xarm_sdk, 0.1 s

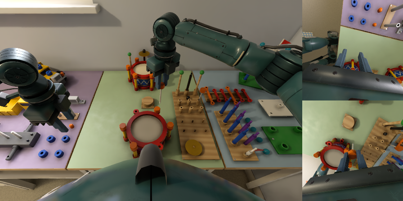R 508 -41 207, 1 1 -100, 59 -81 0, 24. L 342 270 189, 1 0 -100, 100 0 1, 36. Base. Head 0 48. Camera 108 0 555, 67 0 -74, 0 -100 0
right.set_servo_cartesian([508.3, -40.8, 206.6, -179.7, -0.8, 36.2])
right.set_gripper_position(185)
left.set_servo_cartesian([342.2, 270.0, 188.9, 179.5, 0.0, 89.9])
left.set_gripper_position(281)
base.move(0.0, 0.0, 0.0)
head.move(0.0, 48.0)

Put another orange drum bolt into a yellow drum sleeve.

right.set_servo_cartesian([488.7, 4.4, 214.6, -180.1, -1.2, 42.2])
right.set_gripper_position(108)
left.set_servo_cartesian([342.2, 270.0, 189.0, 179.5, 0.0, 89.9])
